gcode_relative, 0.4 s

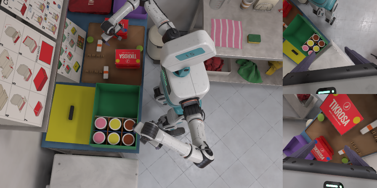R 370 -433 194, -18 -23 -96, 85 45 -27, 128. L 337 330 494, 0 0 -100, -64 77 0, 128. Base. Camera 435 482 1836, -9 -28 -96, -98 22 3

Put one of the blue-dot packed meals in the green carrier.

T1 G91 G1 X-12.4 Y-71.4 Z-2.9 A3.5 B-0.5 C15.5 S128.0
